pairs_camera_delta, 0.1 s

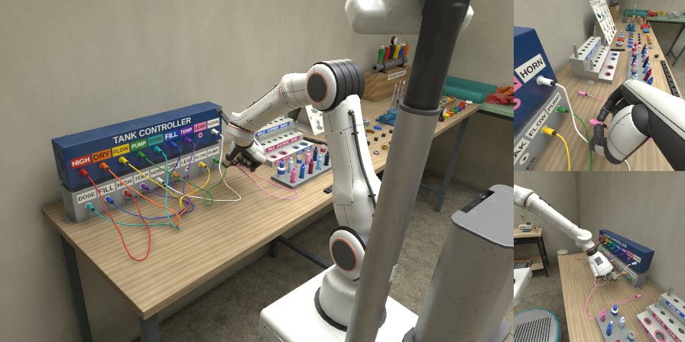R -90 -20 1452, -50 60 63, 69 -17 70, 0, tips 25 52 154, 26 79 156, 9 64 88, -15 61 79, -31 60 72. Base. Camera 746, 6 -88 -46

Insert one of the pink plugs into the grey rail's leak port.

position x=-42 y=+15 z=-18 rotation rx=-1.8 ry=-1.6 rz=+0.4 grip=+1 thumb thumb_x=+2 thumb_y=+13 thumb_z=-6 index index_x=+2 index_y=-12 index_z=-7 middle middle_x=+0 middle_y=+0 middle_z=+0 ring ring_x=+0 ring_y=+1 ring_z=+0 little little_x=+1 little_y=+0 little_z=+0 | base forward=+0 left=+0 turn_left=+0.0
